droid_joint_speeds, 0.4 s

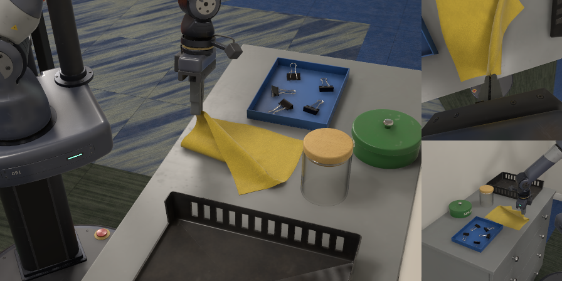R joints -76 35 101 -17 53 37, 202 350 79, 20 -17 -97, 74 -62 26, 3. Torso joints 503. Camera 1245 -46 846, -74 30 -61, 41 91 -4

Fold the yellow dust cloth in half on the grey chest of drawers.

[-0.05, 0.02, -0.03, -0.02, 0.04, 0.08, 0.96, 0.000]
